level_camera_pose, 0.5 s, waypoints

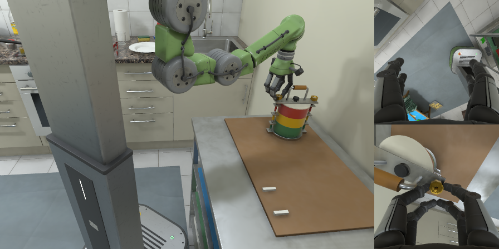R 372 439 895, 0 100 0, -88 0 -47, 23, tips 18 -19 147, 18 19 147, -18 7 143, -18 -7 143. L -450 433 1237, 0 100 0, 83 0 -55, 126, tips 18 74 147, 18 -74 147, -18 -74 147, -18 74 147. Base. Camera 629, 2 56 83, 100 -3 0
R593610474500600500412500453023t500500500i500500500m500500500r500500500 L387608559500600500583500445126t500500500i500500500m500500500r500500500 B500500500

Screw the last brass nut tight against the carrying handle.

R591610470500600500499500400036t500494500i500507500m500513502r500487502
